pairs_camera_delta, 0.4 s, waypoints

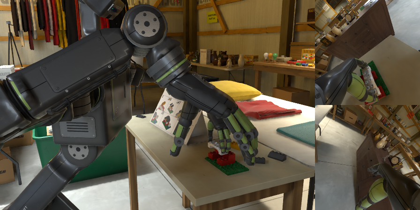R 88 77 469, 3 97 23, 99 1 -17, 96, tips 15 -12 123, 21 106 124, 4 106 125, -13 107 122, -28 104 102. L 236 158 1117, 3 97 23, -37 -20 91, 90, tips 15 5 124, 23 -101 126, 7 -100 125, -10 -43 56, -22 -42 51. Base. Camera 496, -3 -97 -23

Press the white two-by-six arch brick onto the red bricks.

R: rotation rx=+0.0 ry=+0.0 rz=-0.1 | L: position x=-1 y=+7 z=+4 rotation rx=-0.6 ry=-0.9 rz=+1.6 grip=-15 thumb thumb_x=+1 thumb_y=-38 thumb_z=+0 index index_x=-1 index_y=+17 index_z=+3 middle middle_x=+0 middle_y=+22 middle_z=-1 ring ring_x=+0 ring_y=+1 ring_z=+0 little little_x=+0 little_y=+0 little_z=+0 | base forward=+0 left=+0 turn_left=+0.0
